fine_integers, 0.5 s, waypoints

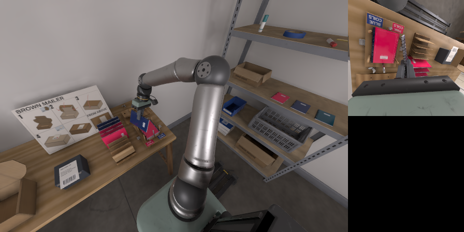R 500 -21 980, -6 40 -91, -34 85 40, 4. Base. Camera -3 101 1490, 55 -42 -72, -60 -80 0
49999,-2077,98031,-5484,30114,6487,378,0,0,0

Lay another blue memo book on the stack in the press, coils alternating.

50044,-5204,97768,-93,30418,8148,4,1,45,1
